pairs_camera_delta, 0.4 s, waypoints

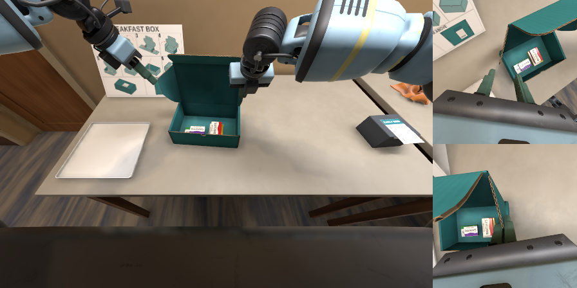R 89 -170 486, -2 17 99, 100 -5 3, 2. L -210 -207 442, 32 29 90, 71 56 -43, 42. Base. Head 0 55. Camera 481, 0 -57 -82

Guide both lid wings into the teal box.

R: position x=+0 y=+0 z=+0 rotation rx=+0.0 ry=+0.0 rz=+0.1 grip=-2 | L: position x=-2 y=-6 z=+2 rotation rx=+0.3 ry=-0.3 rz=-1.9 | base forward=+0 left=+0 turn_left=+0.0
